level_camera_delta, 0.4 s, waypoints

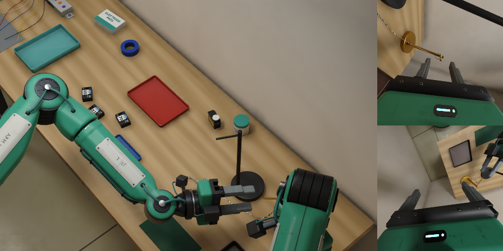R 161 1083 526, 0 100 0, -47 0 88, 110. L 89 1284 762, 98 12 16, 10 -98 18, 50. Camera 1438, -3 79 61, 100 4 0

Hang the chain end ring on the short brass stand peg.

R500500500500500500500 L451485501500500500500
